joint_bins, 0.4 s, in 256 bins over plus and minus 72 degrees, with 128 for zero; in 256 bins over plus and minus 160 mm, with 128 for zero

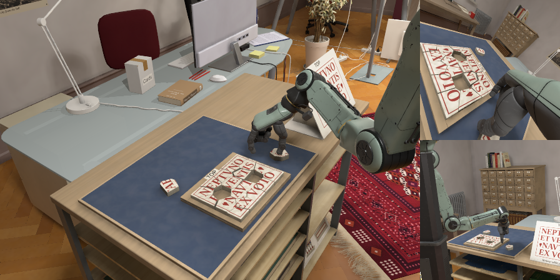R joints 58 7 92 34 -84 -66, 425 -321 76, 0 1 -100, 99 16 0, 43, tips 20 13 148, 19 99 150, 8 53 89, -13 48 80. Torso joints 827. Base. Camera 275 681 777, 27 -79 -55, -96 -29 -5

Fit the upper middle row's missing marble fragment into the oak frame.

131 119 138 105 153 180 96 128 128 128 128 128 128 128 128 128 128 128 128 128 128 128 128
